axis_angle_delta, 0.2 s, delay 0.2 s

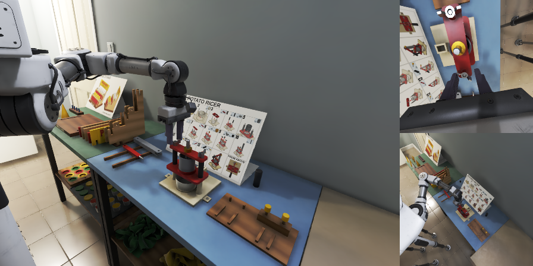R 575 -143 182, 0 0 -100, -98 19 0, 38. Base. Camera 66 -458 456, 85 37 -38, 42 -91 6

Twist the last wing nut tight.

position: 0.5 0.1 -1.2; rotation: 0.18 0.17 0.97 0.7; gripper: 3.8
base: 0.0 0.0 0.0
